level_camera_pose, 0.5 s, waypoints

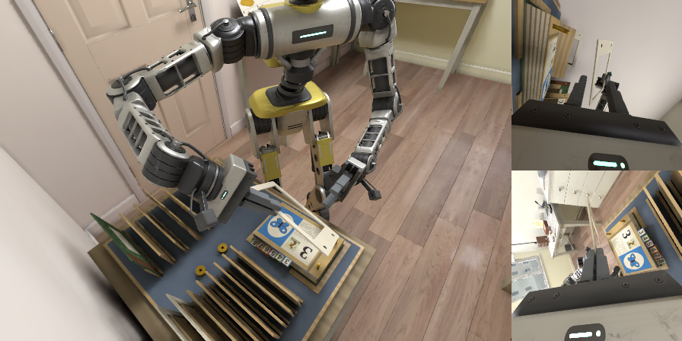R 2 411 305, 80 61 0, -57 75 -34, 3. L 145 516 406, -59 -24 -77, 29 -95 8, 36. Base. Camera 642, -5 71 70, 100 7 0
R500603326580561500443575466003 L536629351441476423529405508036 B500500500

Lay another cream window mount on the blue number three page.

R509603334584553507449584482000 L538625350452456424550416518036
